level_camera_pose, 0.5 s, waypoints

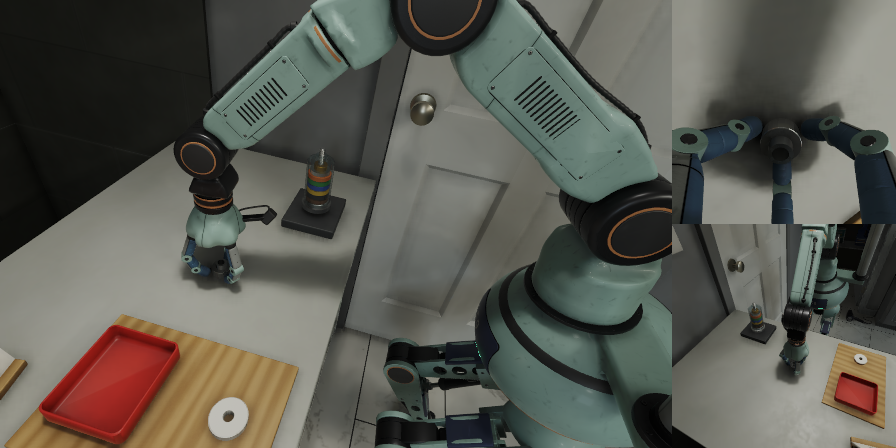R -152 507 471, 0 100 0, -22 0 -98, 38, tips 0 -30 146, 22 13 146, -23 11 146. Base. Camera 521, 8 62 78, 99 -13 0
R462627368500600500478500402038t500500500i500500500m500500500 B500500500

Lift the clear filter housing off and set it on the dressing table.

R462614368500600500479500402076t500485500i518510500m483512500 B499500500
